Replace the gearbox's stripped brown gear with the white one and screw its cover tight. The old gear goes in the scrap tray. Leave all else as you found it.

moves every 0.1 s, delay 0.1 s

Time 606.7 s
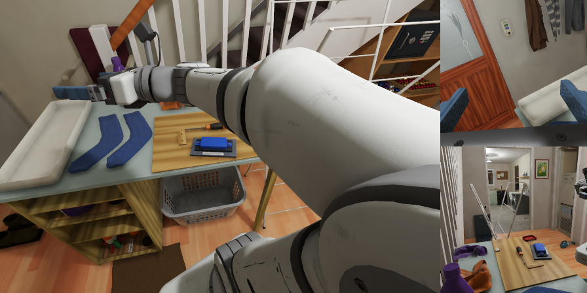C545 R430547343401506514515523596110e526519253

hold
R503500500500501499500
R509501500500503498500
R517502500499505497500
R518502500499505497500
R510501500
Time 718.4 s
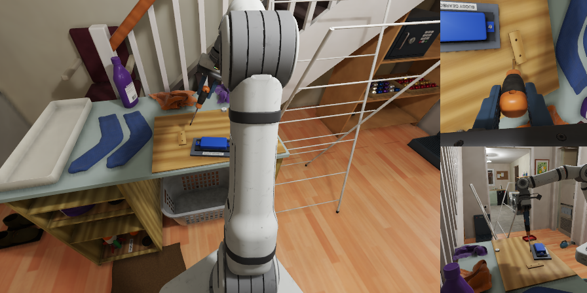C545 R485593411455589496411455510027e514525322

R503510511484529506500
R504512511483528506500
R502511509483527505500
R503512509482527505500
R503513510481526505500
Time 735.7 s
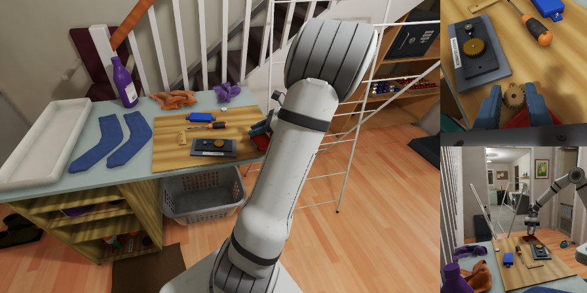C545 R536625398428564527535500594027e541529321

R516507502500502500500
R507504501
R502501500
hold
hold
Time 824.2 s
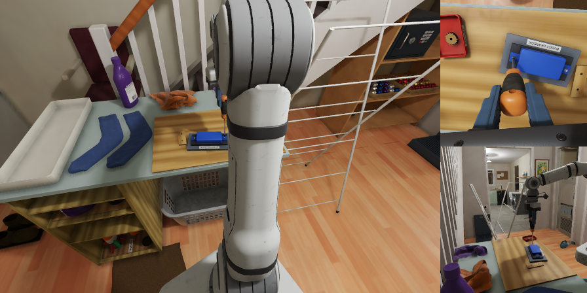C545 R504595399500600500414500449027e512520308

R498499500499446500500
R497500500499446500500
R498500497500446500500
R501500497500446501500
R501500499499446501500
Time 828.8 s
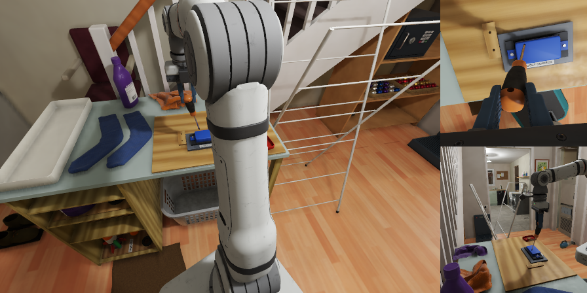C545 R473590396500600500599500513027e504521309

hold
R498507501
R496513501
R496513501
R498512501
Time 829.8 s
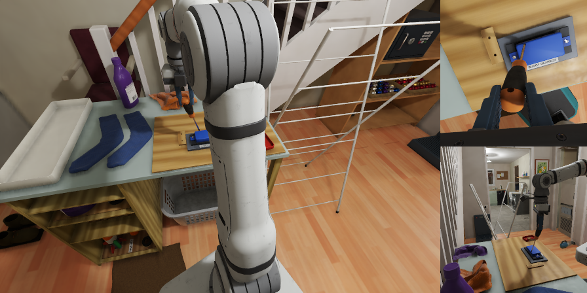C545 R470592397499600502599501483027e503521310

R503515503497555500500
R501507501499555500500
R500498500500555499500
R499498500500554499500
R499500503499554499500
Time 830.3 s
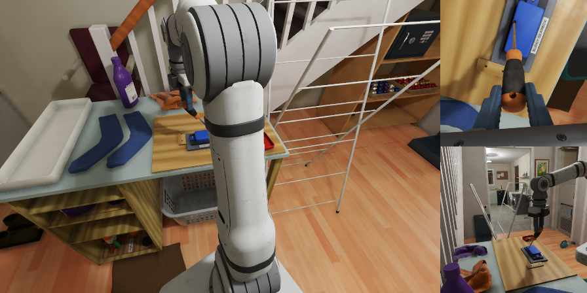C545 R471596397500600500540500408027e503522311

R500500502500554499500
R502500501501555500500
R502500501501554500500
R500499500501554499500
R500500502500554499500
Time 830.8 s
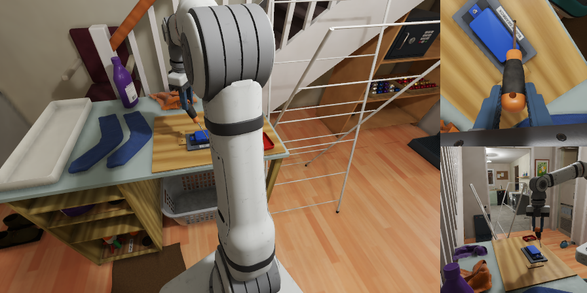C545 R471596398500600500446500416027e502522312

R501500502500554499500
R503500500501554500500
R503499499501554500500
R503499498501554500500
R501500500500554499500
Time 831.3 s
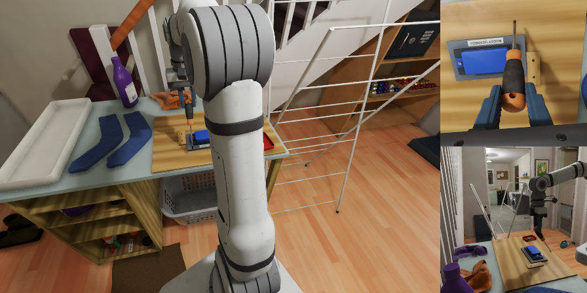C545 R472596398500600500400500499027e503522312

R500500500500554499500
R500500500500555499500
R502500497501555500500
R502500497501554500500
R500499498501554499500
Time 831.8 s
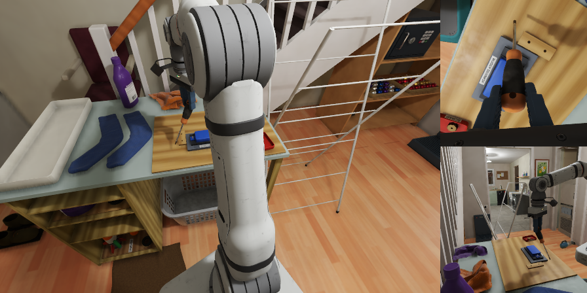C545 R473596398500600500444500583027e503522312

R499499500500551499500
R500500500500532500500
R501500500500512500500
hold
hold
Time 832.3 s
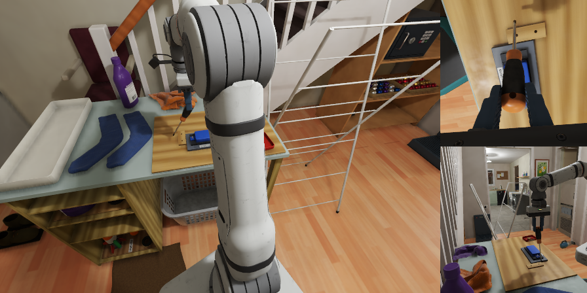C545 R473596398500600499489501599027e503522312

R500496499
R500492499500497500500
R501493500500478501500
R501497501500458501500
R500500502500448501500
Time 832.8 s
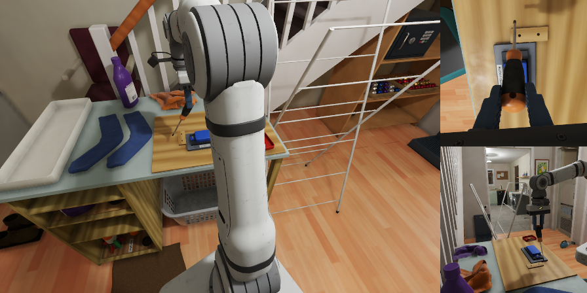C545 R473594398500600500460500592027e503522311

R498500501500447500500
R498500502499446500500
R498499502499446500500
R500500502499446501500
R499500501499446501500
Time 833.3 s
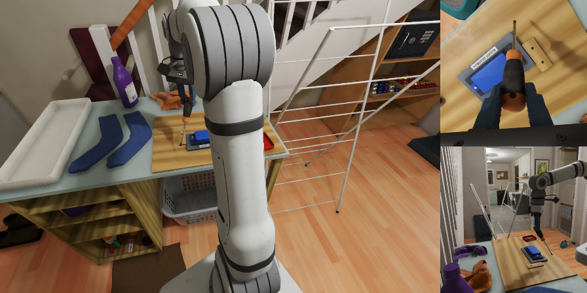C545 R472594399500600500400500508027e503522312

R500500499500446501500
R497500499500446500500
R498499498500446500500
R498500500499446500500
R500500500499446501500
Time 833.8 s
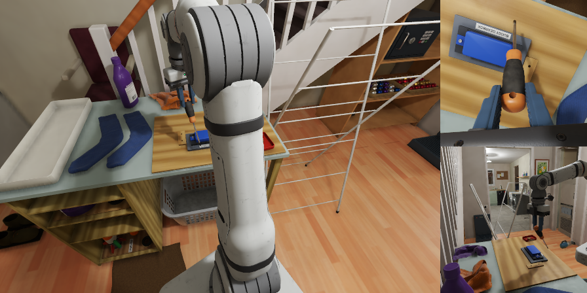C545 R471594398500600500431500428027e503522312

R499499499499446501500
R498499499499445500500
R499500497500445500500
R500500499499446501500
R501499499499446501500
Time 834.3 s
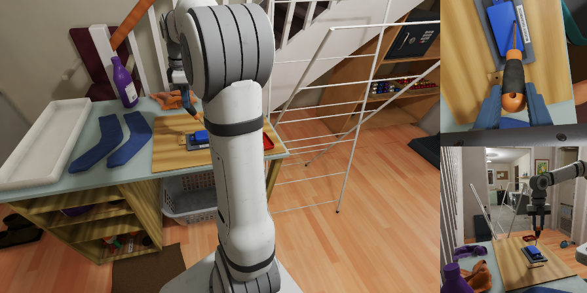C545 R471594398500600500522500403027e503522312

R500500498500446500500
R500500497500446500500
R502499497500446501500
R502500500499446501500
R501499499499446500500
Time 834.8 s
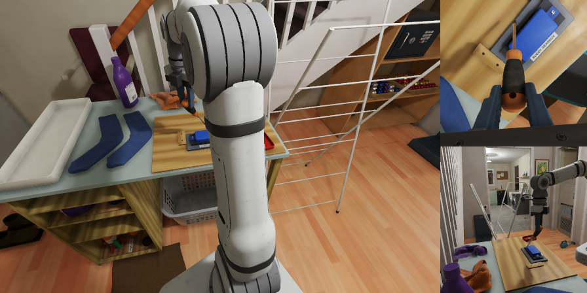C545 R471594397500600500594500465027e503522311

R500500500499449500500
R500505499500467500500
R501509499
R500507499500498500500
hold
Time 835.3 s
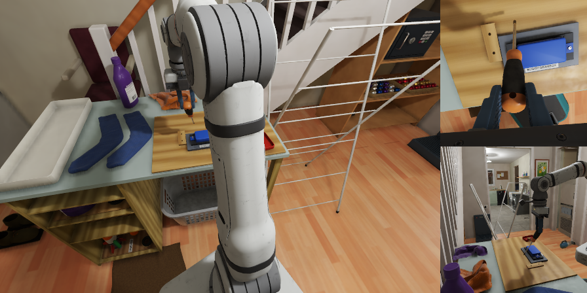C545 R471597397500600500599500513027e503522311

R500500501
hold
R500499500
R499495500
R499491501
R499497501
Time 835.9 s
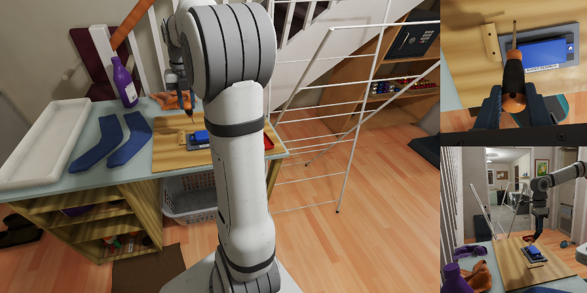C545 R471596397500600500599500513027e503522311

R500506500
R500507499
hold
R500500500
hold
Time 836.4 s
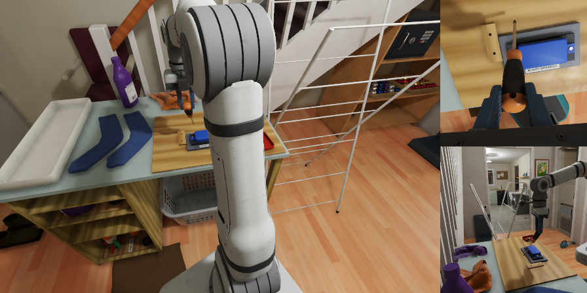C545 R471597397500600500599500513027e503522311

R500499501
R499494501
R499492501
R499498500
R500506500
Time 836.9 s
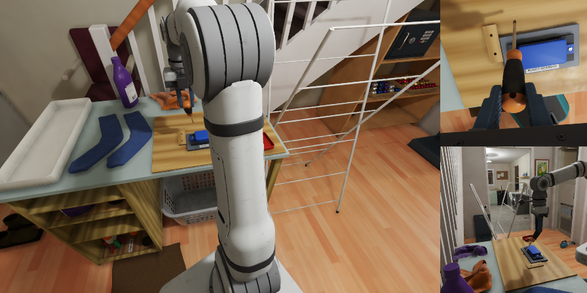C545 R471595397500600500599500513027e503522311

R500506500
hold
hold
R501495500
R502492501
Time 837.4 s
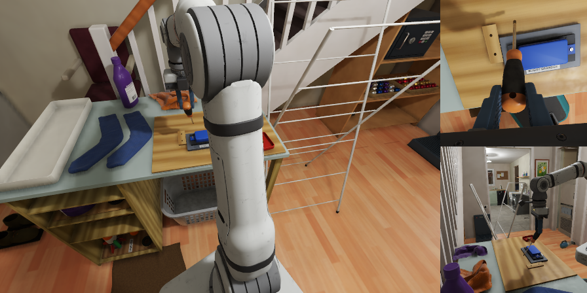C545 R471597397500600500599500513027e503522312

R502497500
R500506500
hold
R500503500
hold
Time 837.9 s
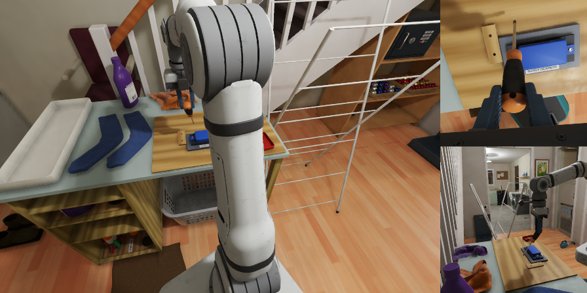C545 R471597397500600500599500513027e503522312

hold
R500497500
R500496501
R499495500502502499500
R499496498504505498500
